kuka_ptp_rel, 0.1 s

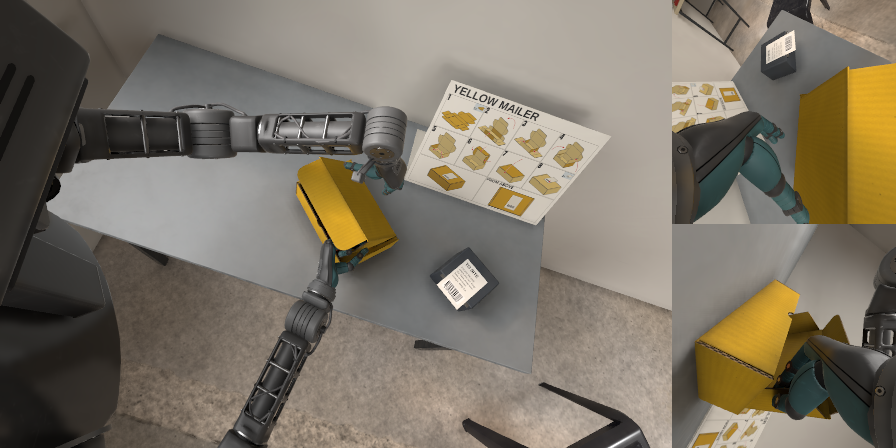R joints 8 22 -40 102 5 -3 -67, 561 -8 111, 100 7 -7, -6 99 9, 0, tips 16 30 123, 22 43 123, 5 43 123, -10 43 56. L joints 54 9 -37 75 27 -102 -13, 624 120 184, -17 45 -88, -71 56 42, 96, tips 15 13 123, 24 -106 124, 6 -107 126, -10 -40 66. Torso joints 310. Base. Camera 310 -165 913, 25 26 -93, 91 -38 14

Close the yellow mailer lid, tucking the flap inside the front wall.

R: PTP_REL {A1 -0.05, A2 0.00, A3 0.02, A4 0.08, A5 -0.01, A6 -0.05, A7 -0.01}
L: PTP_REL {A1 2.11, A2 -2.28, A3 -0.39, A4 -7.37, A5 1.97, A6 1.94, A7 1.14}
